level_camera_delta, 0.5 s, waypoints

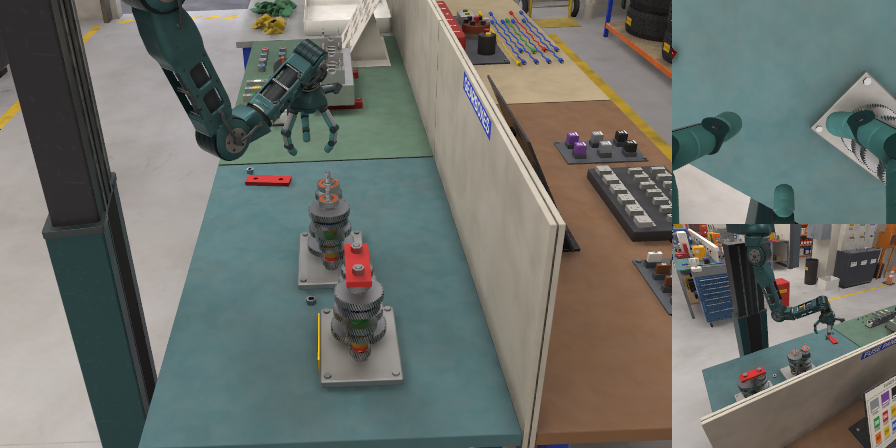R -90 707 1611, -1 100 -1, 17 -1 -98, 76, tips 0 -46 152, 40 23 153, -41 23 152. Base. Camera 914, -2 50 87, 100 4 0

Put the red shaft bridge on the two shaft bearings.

R419516674501433500501t500500500i500500500m500500500 B500500500
